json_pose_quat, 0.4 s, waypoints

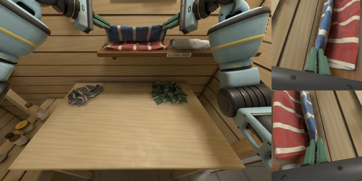R 709 -135 1206, 63 63 -45, 59 -1 81, 4. L 708 129 1209, 63 -63 -46, -59 0 -81, 4. Base. Head 0 42. Camera 215 0 1264, 74 0 -67, 0 -100 0
{"right": {"position": [0.709, -0.135, 1.206], "rotation": [0.090, 0.490, 0.698, 0.515], "gripper": 0.004}, "left": {"position": [0.708, 0.129, 1.209], "rotation": [0.091, -0.487, 0.700, -0.513], "gripper": 0.004}, "base": [0.000, 0.000, 0.000], "head": [-0.002, 0.732]}

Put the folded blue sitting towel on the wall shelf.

{"right": {"position": [0.680, -0.135, 1.177], "rotation": [0.102, 0.483, 0.696, 0.522], "gripper": 0.000}, "left": {"position": [0.679, 0.129, 1.179], "rotation": [0.102, -0.477, 0.700, -0.521], "gripper": 0.000}, "head": [-0.004, 0.732]}
